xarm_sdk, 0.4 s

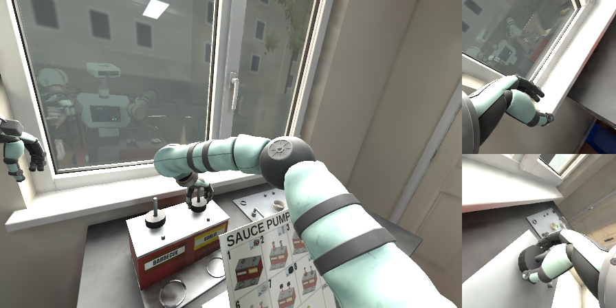R 649 -254 154, 0 0 -100, 19 -98 0, 47, tips 14 9 105, 21 68 105, 5 69 105. L 719 125 296, 0 0 -100, -96 28 0, 34, tips 13 -16 105, 20 -62 105, 5 -63 105. Base. Head -32 10. Camera 190 -49 518, 78 -53 -34, -52 -85 11
right.set_servo_cartesian([649.0, -254.0, 154.0, -179.9, -0.2, 10.8])
right.set_gripper_position(496)
right.move_thumb(13.6, 9.0, 104.6)
right.move_index(20.6, 68.4, 105.4)
right.move_middle(5.1, 68.8, 105.1)
left.set_servo_cartesian([719.4, 125.4, 295.7, -179.9, 0.0, -106.4])
left.set_gripper_position(358)
left.move_thumb(12.6, -16.0, 104.8)
left.move_index(19.9, -62.5, 105.4)
left.move_middle(5.3, -62.5, 105.0)
base.move(0.0, 0.0, 0.0)
head.move(-32.2, 10.0)

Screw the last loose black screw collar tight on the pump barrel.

right.set_servo_cartesian([648.7, -252.6, 154.3, -180.1, 0.0, -5.4])
right.set_gripper_position(519)
right.move_thumb(13.4, 7.9, 104.6)
right.move_index(20.6, 69.4, 105.4)
right.move_middle(5.0, 69.8, 105.1)
left.set_servo_cartesian([719.2, 124.5, 296.1, -179.9, 0.0, -106.4])
left.set_gripper_position(361)
left.move_thumb(12.7, -15.7, 104.8)
left.move_index(19.8, -62.2, 105.6)
left.move_middle(5.3, -62.0, 105.4)
